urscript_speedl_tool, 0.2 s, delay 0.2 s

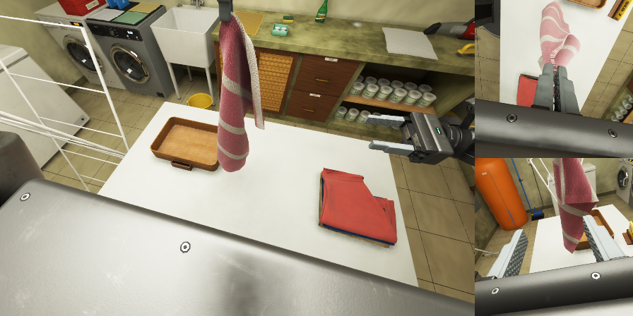R 318 310 266, -96 9 25, 26 0 97, 70. L -21 127 396, 0 100 0, 26 0 97, 4. Base. Head 15 58. Camera 789, 0 85 53, 100 0 0

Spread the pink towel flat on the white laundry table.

speedl(in_tool([0.000, 0.000, 0.000, 0.00, 0.00, 0.00]), a=5) # right
rq_move(92) # right
speedl(in_tool([0.000, 0.000, 0.000, 0.00, 0.00, 0.00]), a=5) # left
rq_move(255) # left
set_base([0.000, 0.000, 0.00])
set_head([0.00, 0.00])
